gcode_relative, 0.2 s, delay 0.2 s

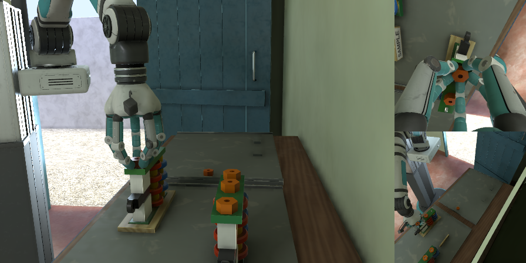R 265 -636 152, 0 0 -100, -49 87 0, 24, tips 0 -20 146, 20 -8 146, 12 16 147, -12 16 146, -18 -6 147. Base. Camera 213 -1340 358, 24 95 -22, 97 -25 -3

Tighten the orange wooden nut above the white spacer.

G91 G1 X-0.5 Y-0.4 Z1.5 A0.1 B0.0 C4.8 S28.0
M100 (thumb) 0.0 -1.2 -0.1
M100 (index) 1.1 -0.5 0.5
M100 (middle) 0.5 1.1 0.3
M100 (ring) -1.7 1.3 0.4
M100 (little) -1.2 -1.0 0.5
